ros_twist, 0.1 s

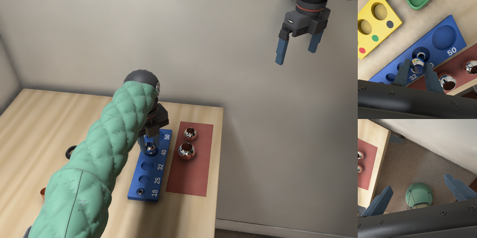R 830 -151 273, 0 0 -100, 0 -100 0, 110. L 909 267 58, 1 -4 -100, 2 -100 4, 31. Camera 330 502 734, 64 -36 -68, -50 -87 0

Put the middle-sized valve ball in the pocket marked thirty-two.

right_twist: {linear: {x: 0.000, y: -0.001, z: 0.000}, angular: {x: 0.00, y: 0.00, z: 0.00}}
right_gripper: {position: 0.110}
left_twist: {linear: {x: -0.071, y: 0.064, z: -0.013}, angular: {x: 0.07, y: 0.05, z: 0.03}}
left_gripper: {position: 0.025}
